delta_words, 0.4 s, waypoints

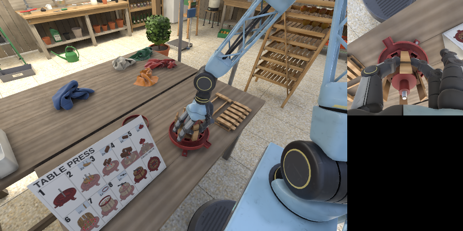R 119 590 511, -3 100 -5, -96 -4 -28, 23, tips 0 -24 175, 30 96 176, 0 22 177, -30 99 175. Camera 744, 1 70 72, 100 -2 0

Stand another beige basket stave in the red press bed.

R down 5 tipaway 0 close 15t500505498i500500500m500492498r500500500
